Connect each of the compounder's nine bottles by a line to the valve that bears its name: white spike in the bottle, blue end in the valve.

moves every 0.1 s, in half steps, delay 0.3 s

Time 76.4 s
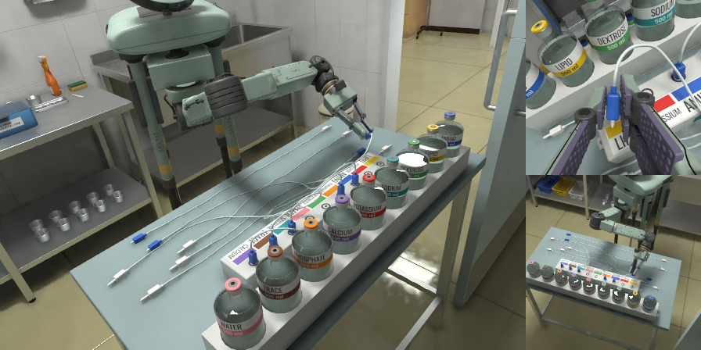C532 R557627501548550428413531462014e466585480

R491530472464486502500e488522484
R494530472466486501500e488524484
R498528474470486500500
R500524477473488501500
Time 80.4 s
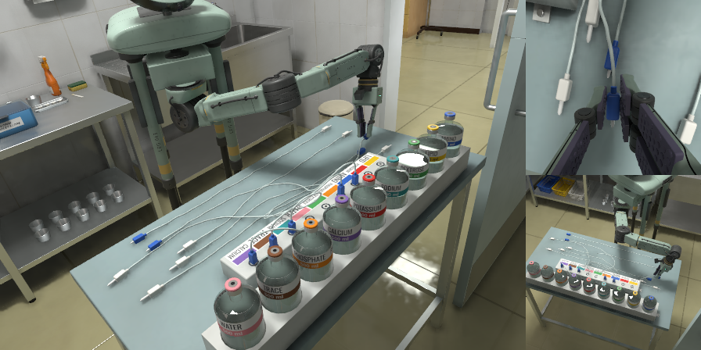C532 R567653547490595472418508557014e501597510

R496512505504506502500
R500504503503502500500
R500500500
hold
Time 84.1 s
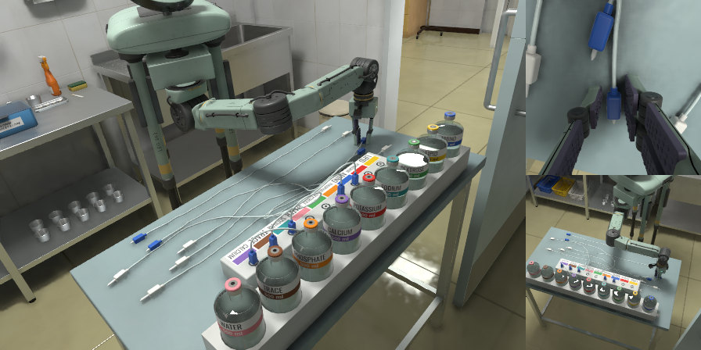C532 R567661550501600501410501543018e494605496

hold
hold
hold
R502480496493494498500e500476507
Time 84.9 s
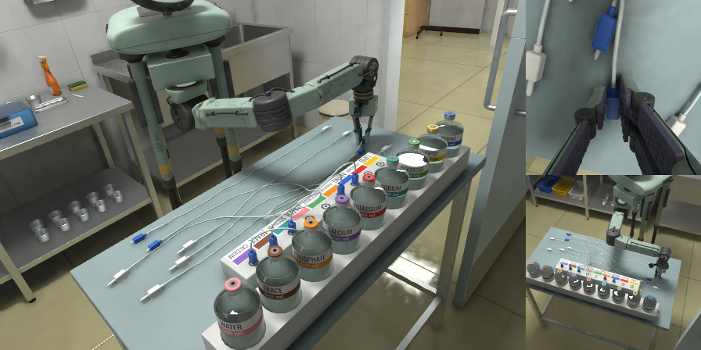C532 R567658550502600498409503541014e494604496

R504432456470480490500e482444506
R503438452471480492500e477452500
R501444452473478491500e474456495
R498448448470478490500e468458492
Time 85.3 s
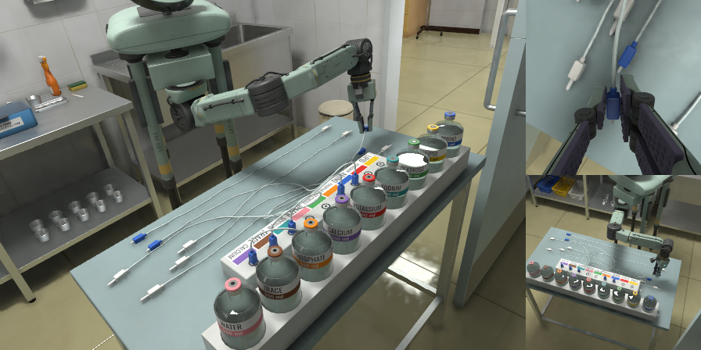C532 R568644543511597479405516526014e492593498

R495454448470480490500e472476484
R493460445470480490500e473492475
R488466446471482492500e469492473
R486474445470482493500e466494473
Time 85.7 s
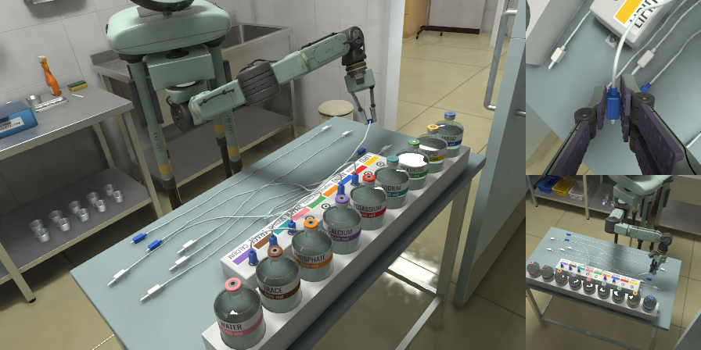C532 R568632532522590462404526506014e487583498

R485480448468482494500e468502472
R484488447468482494500e465500471
R482492448470482493500e461492472
R482498451468484494500e465502471
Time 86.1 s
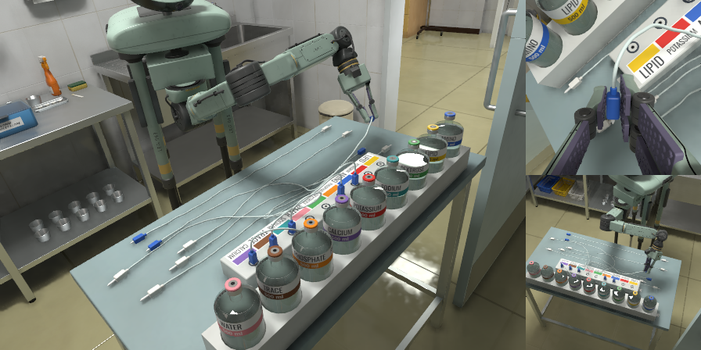C532 R565625521533578447406531486014e480581492

R481506452466484496500e467516467
R481516452466484496500e467514470
R479518453466486496500e468514472
R480520457466486496500e471522472
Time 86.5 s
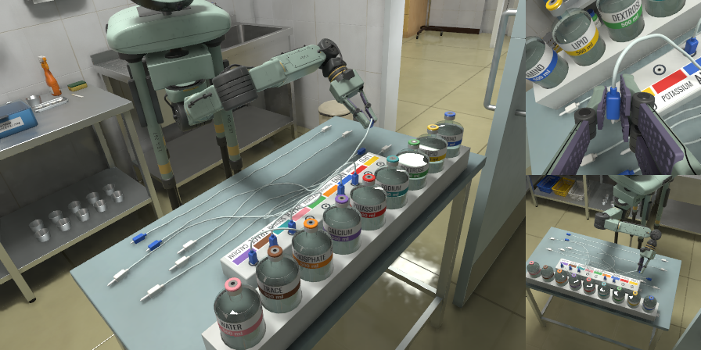C532 R562624510544563436410530467014e472581486

R482524461466486496500e473516478
R484530459465486497500e475506484
R485530461465488497500e478514481
R486534463466488496500e481528479
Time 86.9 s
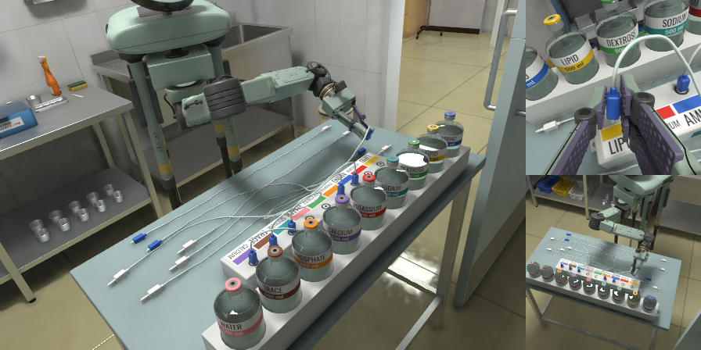C532 R558628501554544428416522451014e466585479

R489536466466488496500e487526483
R494530469470490498500
R499524476476490498500e493518490
R503520480482492499500e493526488
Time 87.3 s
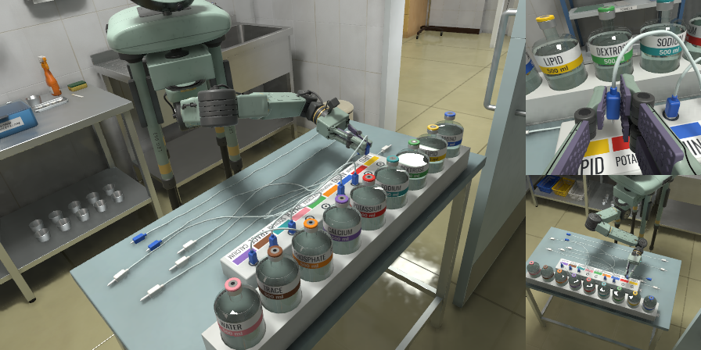C532 R555635492562523425422511439014e461589475

R505516484486494498500e494526489
Re495512494
hold
hold
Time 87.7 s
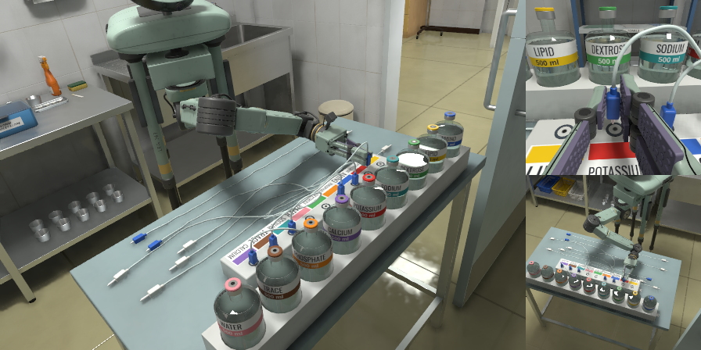C532 R555640487567510426426501433014e459593473

hold
hold
R500504500
R499510498
R499512498
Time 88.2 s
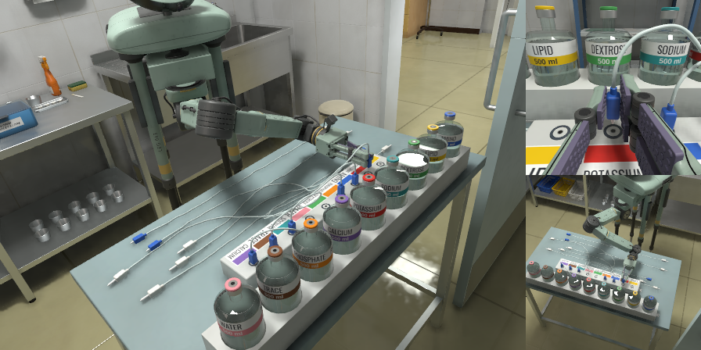C532 R555641487568508427426500432014e459595472

R500512500
R500510500
R500510500
R500510500
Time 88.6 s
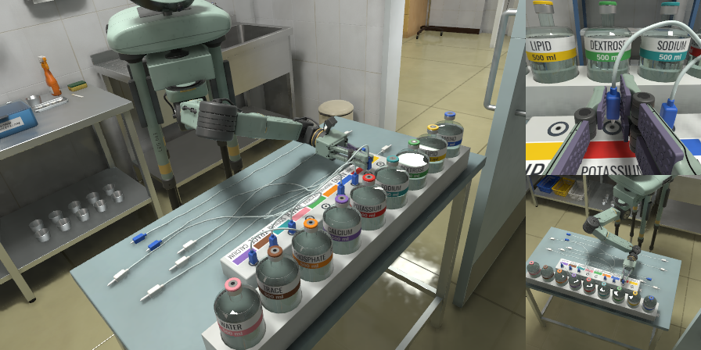C532 R555642487568508427426500432014e459596472

R500512500
R500514500500500500500
R502516499
R502518499
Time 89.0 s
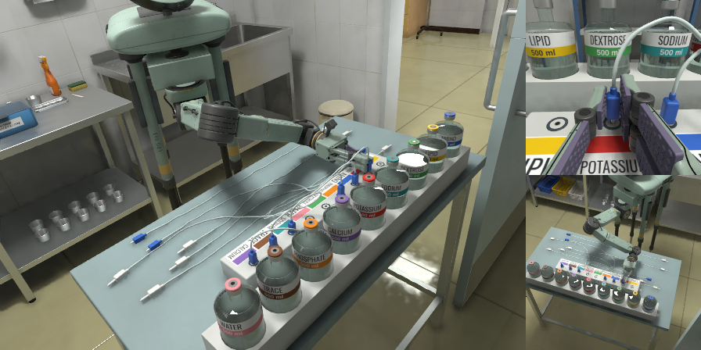C532 R555644487568508427426500432014e460597472

R502520499
R500524497
R500528497
R500532497
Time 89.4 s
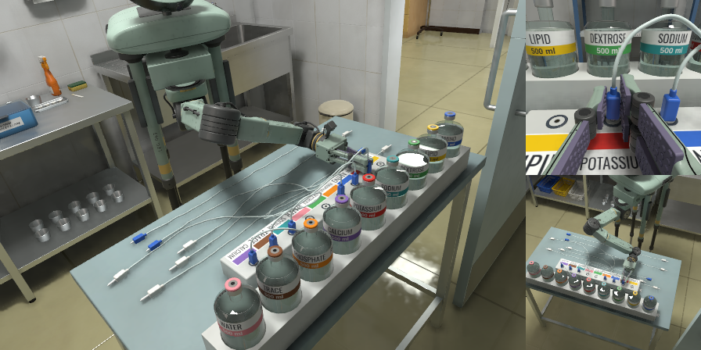C532 R555645487568506426426500432014e461599472

R502530499
R502502499501500502500
R502502499504500505500
hold
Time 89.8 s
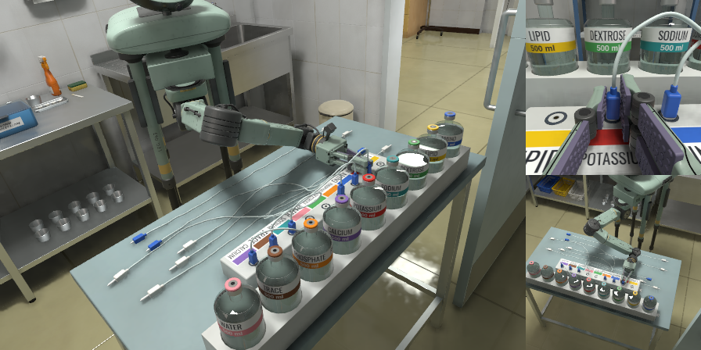C532 R555646487568505426426500432014e462600472

hold
hold
hold
R499500498501500502500
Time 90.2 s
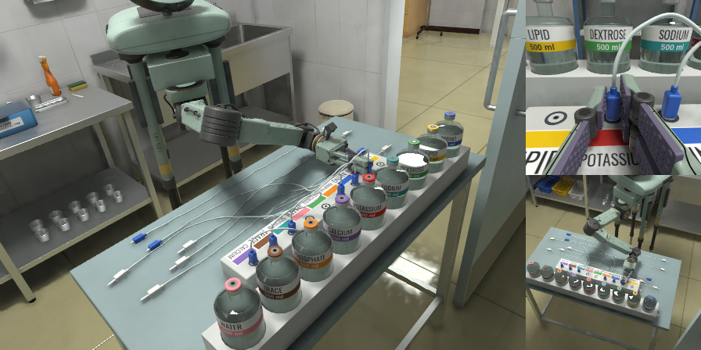C532 R555646487567507426426500432014e461600472

R499496498
R500496500501500502500
R500496500
hold
hold
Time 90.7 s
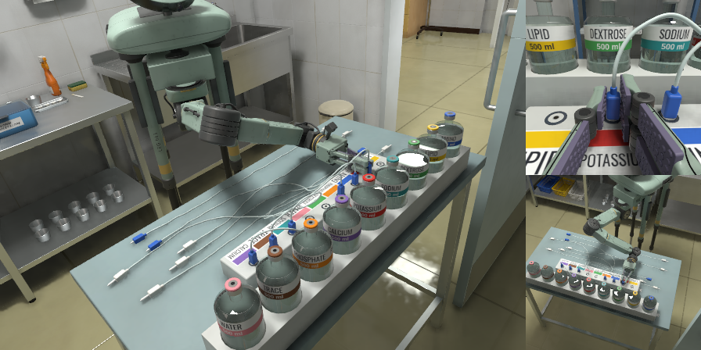C532 R555646487568508427426500432014e461599472

R500500500500500500500
hold
hold
hold
R500500500500500500512
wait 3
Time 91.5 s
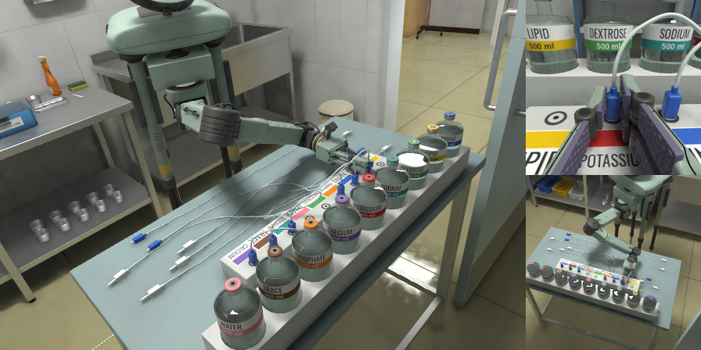C532 R555646487567508427426500432014e460599472

R495500504
R487498513
R482492519502502499500
R481484522510506500500
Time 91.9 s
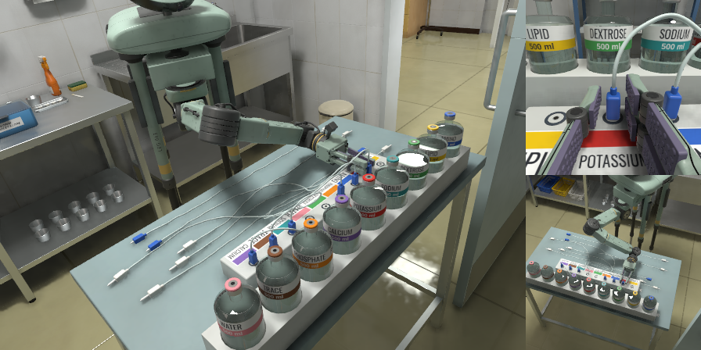C532 R555646487567508427426500432026e460599472

R484478522518510501500
R489474521527512502500
R491472522534514502500
R494472522537514502500
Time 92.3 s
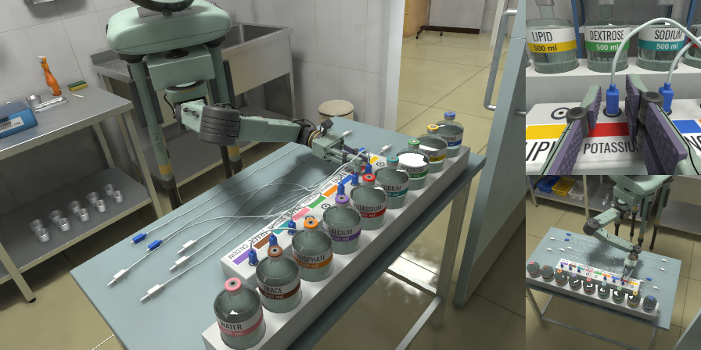C532 R552644490566510426425502434026e460599472

R496474524537514502500e508504504
R500474526537514502500e511478511
R502474529535514503500e514468515
R505476529535514503500e513464517
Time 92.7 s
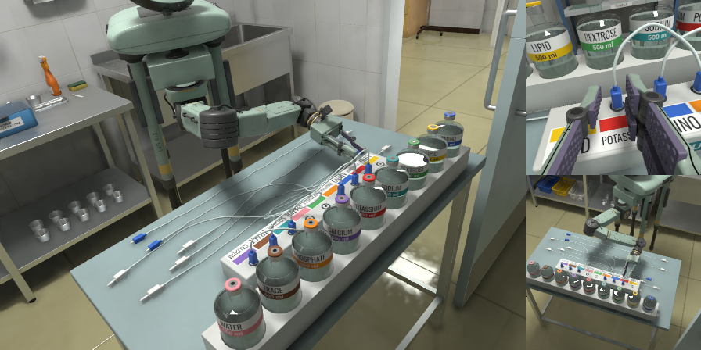C532 R550639495559529424419515443026e460601471

R504478532536516505500e521480517
R506478534536516505500e521482517
R508480537535516503500e520474520
R509478538534518504500e525484519
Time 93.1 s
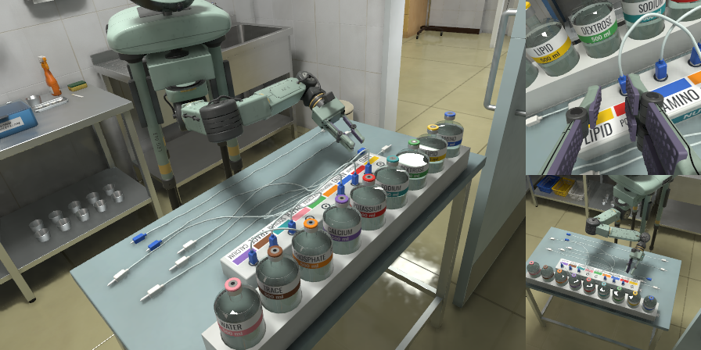C532 R550633501549552430413528460026e464595475

R509480541534518504500e527490519
R509484541534520504500e523478523
R509486541531520504500e524480524
R510488543531522504500e531500521
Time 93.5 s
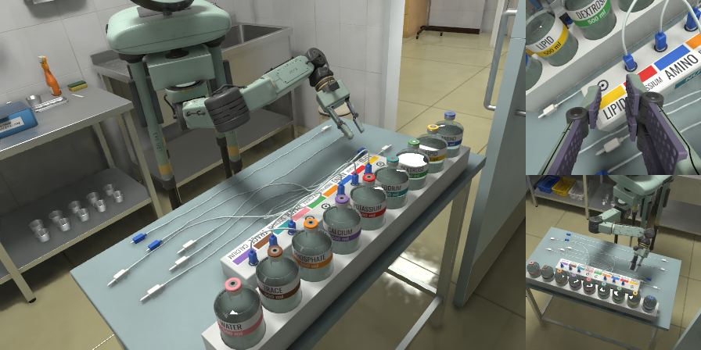C532 R551628510538571441408533479026e469591479

R512492541531524504500e536510520
R512498541530526507500e530498522
R509502541529526505500e521482524
R510508535526526505500e519494518
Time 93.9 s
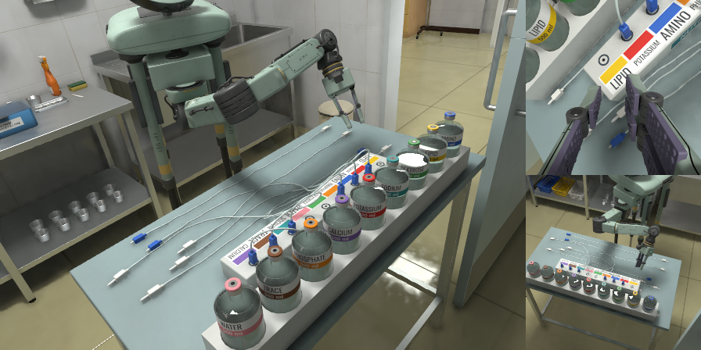C532 R553625517529583452405533499026e473589483

R510514533526526505500e523512513
R510524530526528505500e522524509
R510528525526528505500e518528504
R510538520526530505500e509520498
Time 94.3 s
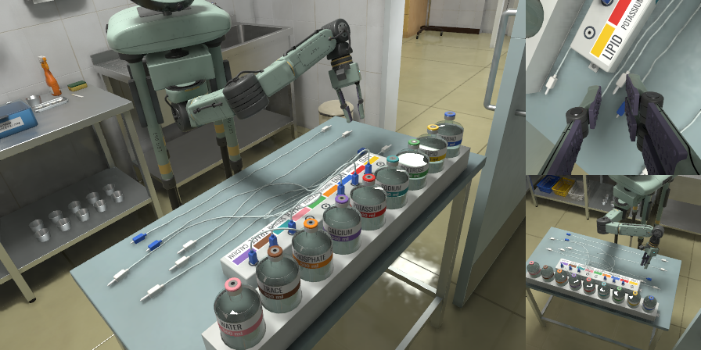C532 R555626526517593467406526524026e479588487

R511544514525530503500e498510494
R509550508524530502500e496520488
R508554504524528502500e495538481
R507556500523524500500e493544478
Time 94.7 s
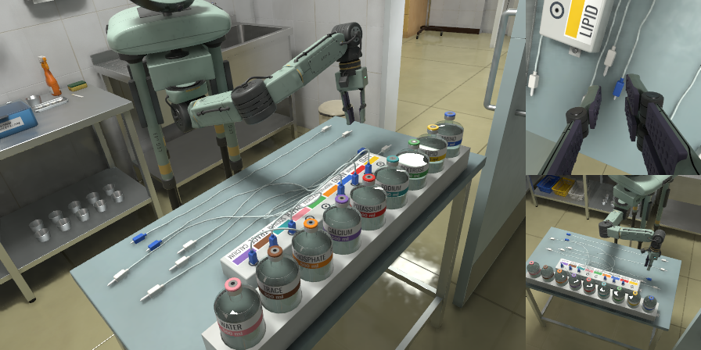C532 R557632531508598483413515547026e483593488

R505552496517520499500
R503540498513514500500
R503526500510510500500
R500512500
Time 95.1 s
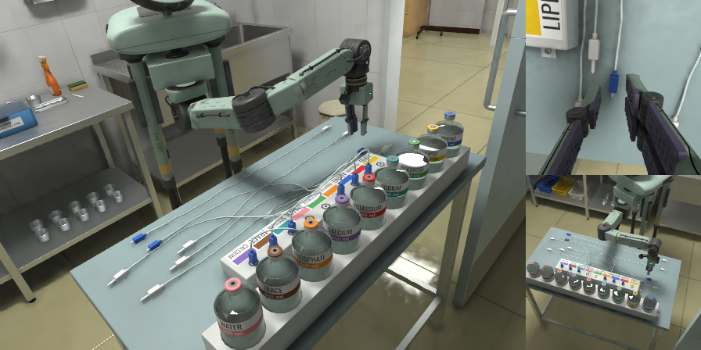C532 R559643533505600499425505566026e482599485

R500504500
hold
hold
R501526502
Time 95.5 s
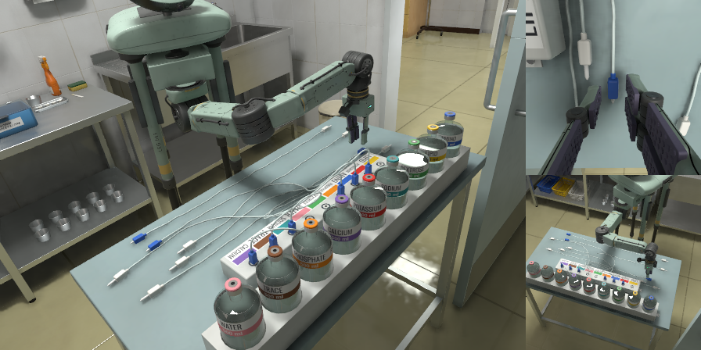C532 R560649532505600505430500572026e481604483

R504548502500500497500
R504552502
R504540502e500516497
R501528502e503508500
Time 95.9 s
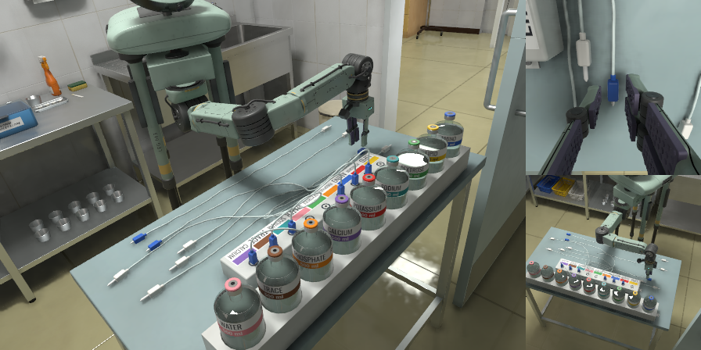C532 R560653533505600505430500572026e481605483

R501516502
hold
hold
R500500500500500500474
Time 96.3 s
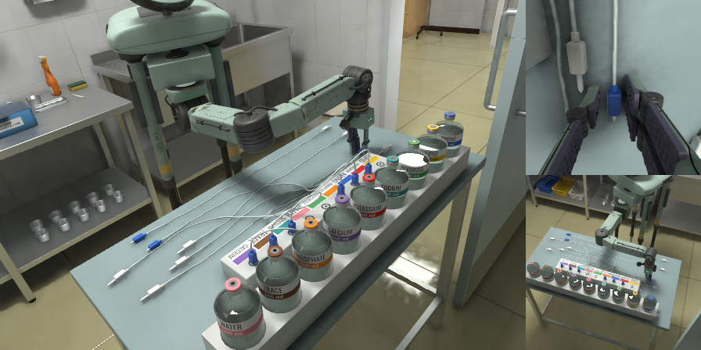C532 R561660533506600505430500572026e481610482

hold
hold
hold
hold
hold
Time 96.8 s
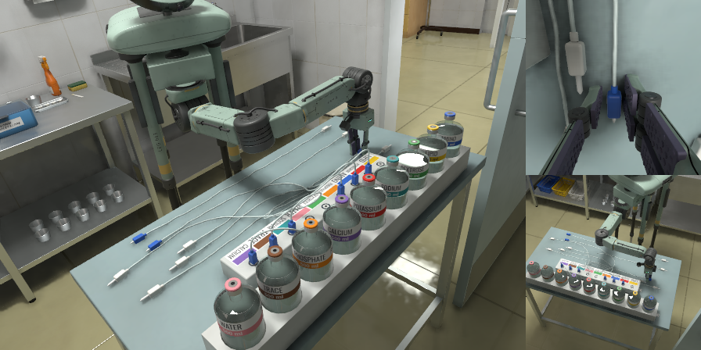C532 R561661533506600506430500572020e481610482

hold
hold
hold
hold
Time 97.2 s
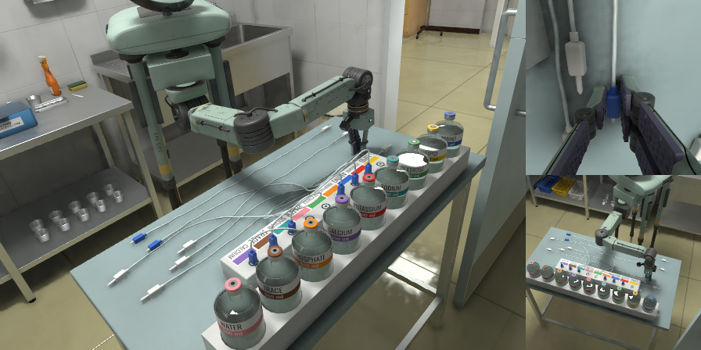C532 R561661533506600506430500572014e481610482

R501482502493494500500
R507464502486488498500
R514448505476482496500
R518444504471478495500e520444533
R522440503471476495500e521442537
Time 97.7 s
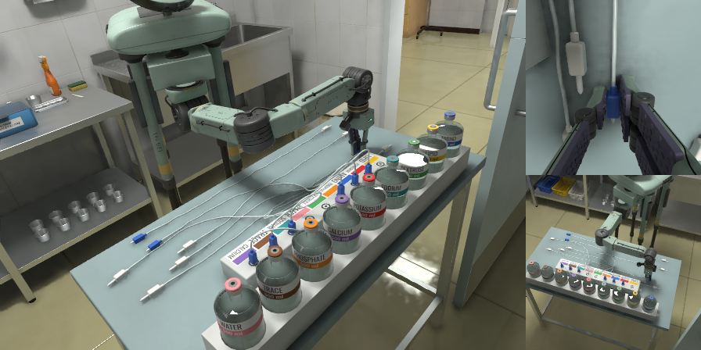C532 R561660533506600504429501571014e481609482

R523444500471476495500e517448535
R522448496471476495500
R520448493470476493500
R515454491471476495500
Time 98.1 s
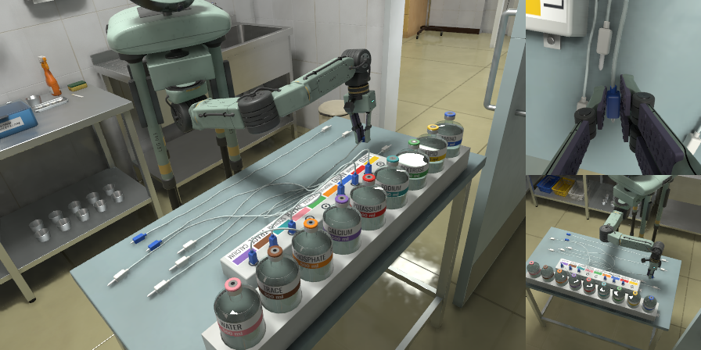C532 R564648534510599486420516557014e486599489

R515456486469474496500
R513460480469474496500
R509464478469476496500e487464510
R505470474469476496500
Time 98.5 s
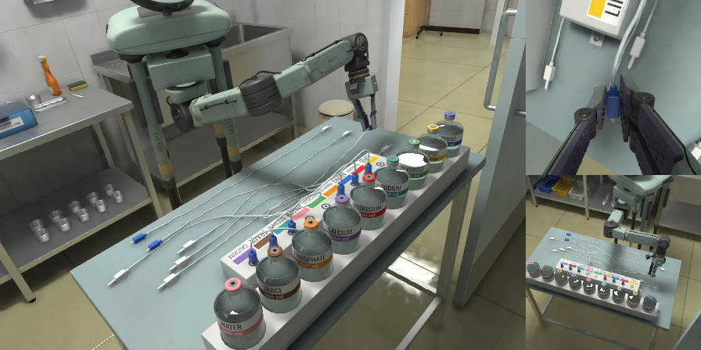C532 R568637532518593468412530537014e488590495

R501474472468476497500e486484495
R500480470469476499500e489502486
R497486467469478499500e485498484
R495490464469478499500e482496483
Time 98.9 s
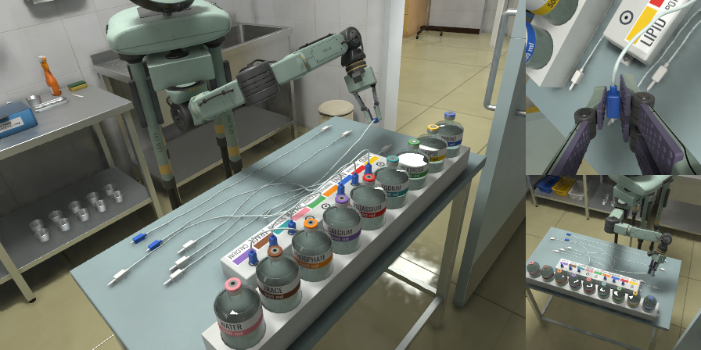C532 R571629527529582450408539509014e485582497

R493494465467478500500e483510478
R490502465468480502500e483510478
R490506465467482500500e479498483
R489510466466482501500e483512478
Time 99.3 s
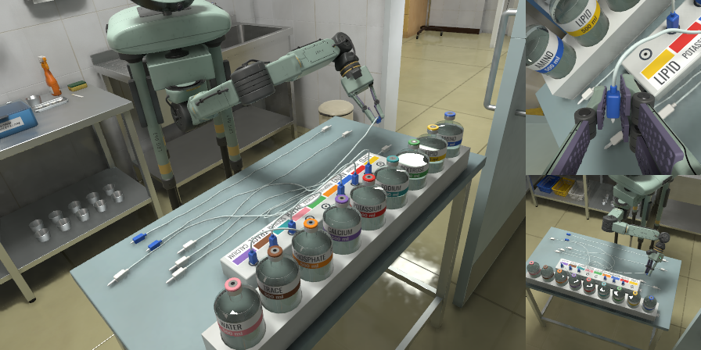C532 R570626521539570440409539487014e482582494

R489514466466482501500e482516476
R489518466466482501500e480504480
R489520466464482500500e481510479
R490524470466484498500e484522477
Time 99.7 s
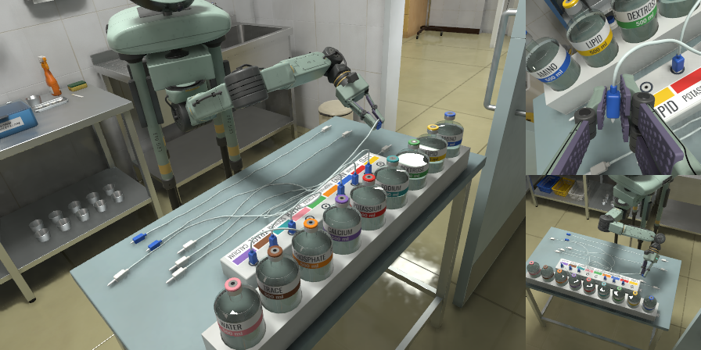C532 R568627513548554431412533465014e479584489

R491530469464484500500e487516483
R494530469464484500500e487510487
R496528472464484500500e490526480
R499528478469486499500e495528484
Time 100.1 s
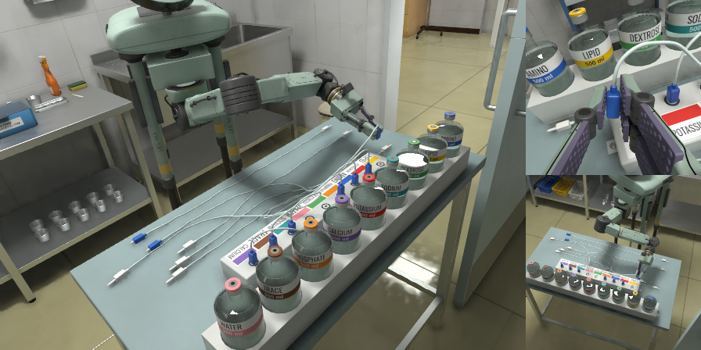C532 R566631506557536426418522447014e475587484

R503526480474488500500e497512492
R505518484480490500500e497498500
R507512487487492500500
R505506494494496499500
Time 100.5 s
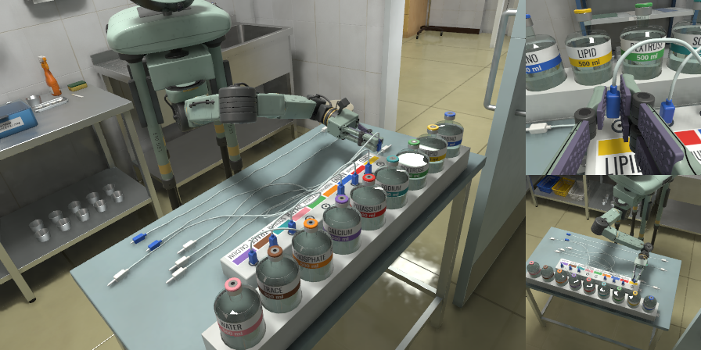C532 R565638501566517426425507434014e473591481

hold
R500500500
hold
R500502500
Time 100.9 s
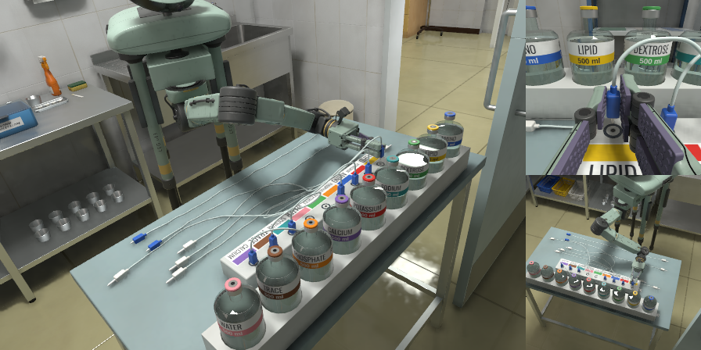C532 R566641498570509429429500430014e472591481

R500506500
R500508500
R500510500
R499512498
R499512498
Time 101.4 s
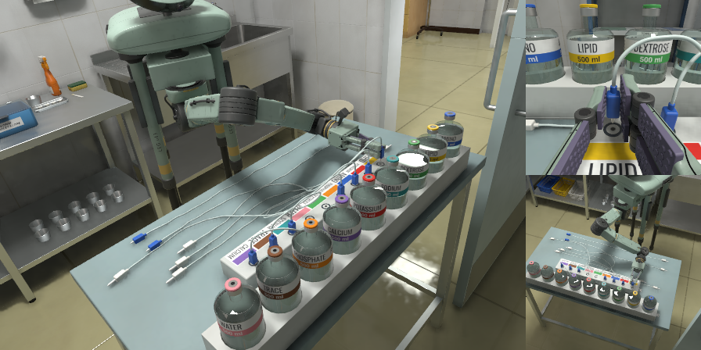C532 R566641498570509429429500430014e473592481

R500512500
R500510500
R500510500
R500512500
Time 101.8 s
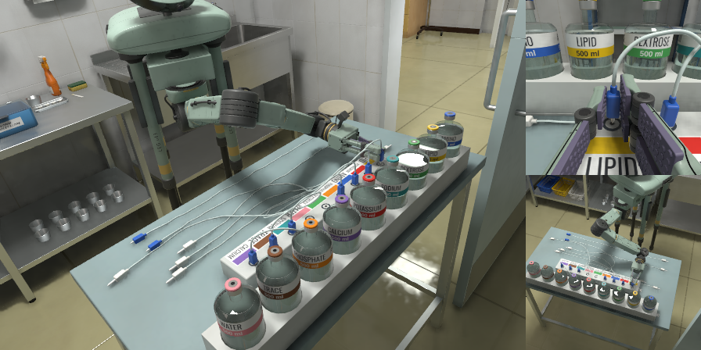C532 R566644498570509429429500430014e473593481

R500514500
R500514500
R500518500
R500520500500500503500
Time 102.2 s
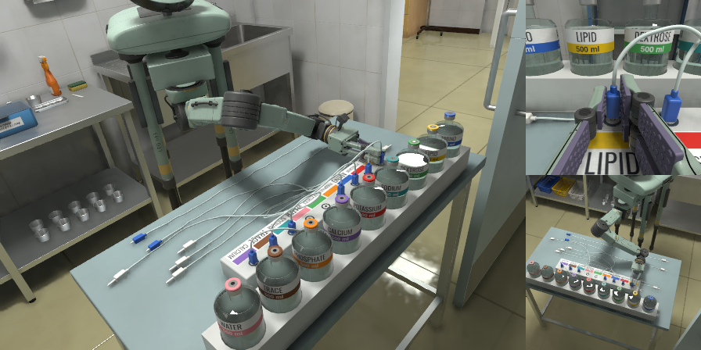C532 R566645498570508429429500430014e474595481

R500520500
R500522500
R499526498
R499530498
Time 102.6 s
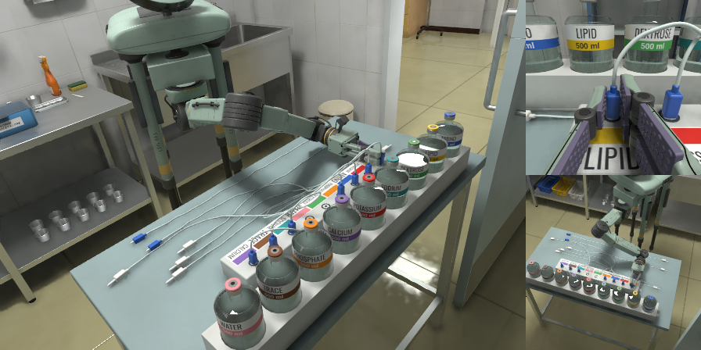C532 R566647498570507429429500430014e475596481

R502504499501500502500
R502504499504500505500
hold
hold
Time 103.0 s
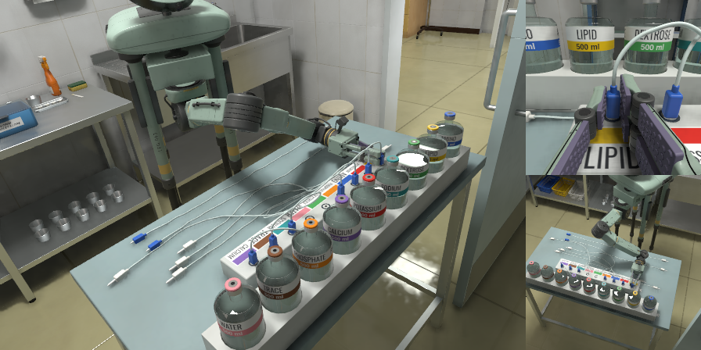C532 R566647498570505429428500430014e476597481

hold
hold
R499500498504500502500
R499496498
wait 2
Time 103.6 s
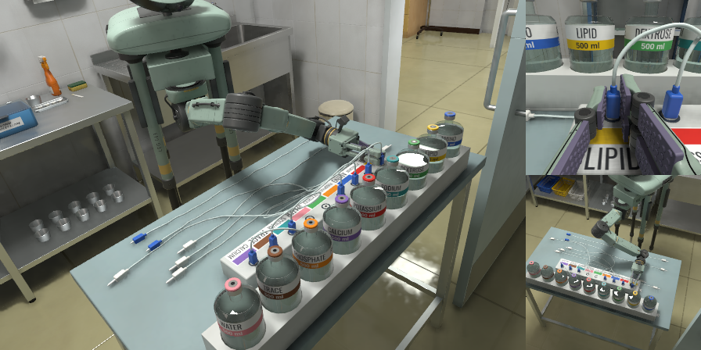C532 R566647498570507429428499430014e475596481

R500500500
hold
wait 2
R500500500500500500512
hold
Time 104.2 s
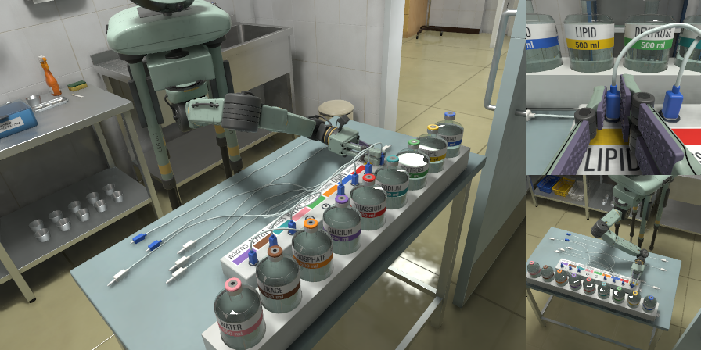C532 R566647498570509429428500430014e474596481

hold
hold
R495500504
R487498513
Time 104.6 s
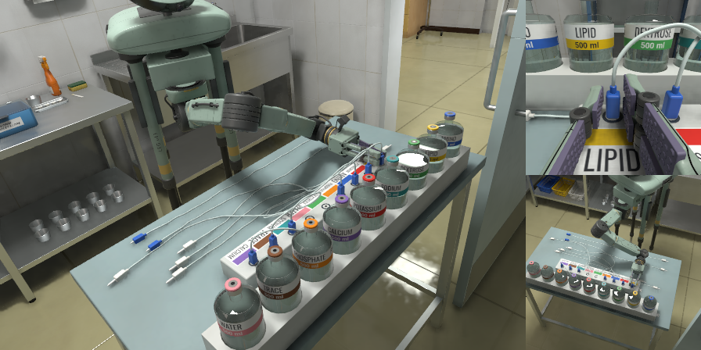C532 R566647498570509429428500430026e474596480

R480492520500496500500
R479480521500490500500
R481468517500482500500e453486475
R479454516497470500500e420498455
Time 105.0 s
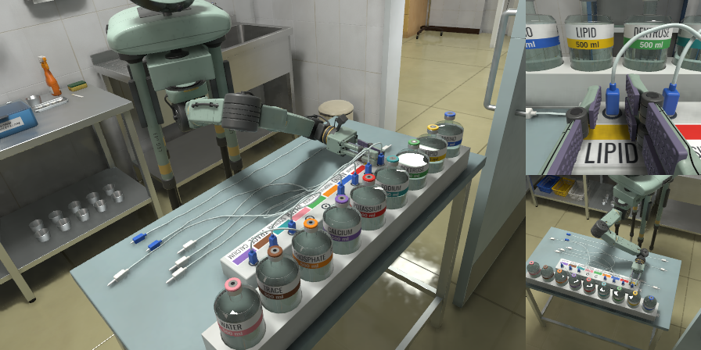C532 R564646499570509429429500430026e474596480

R479446511496464498500e401508450
R478442507494464495500e391502453
R477446503491464495500e385500462
R474450500488462494500e374504468
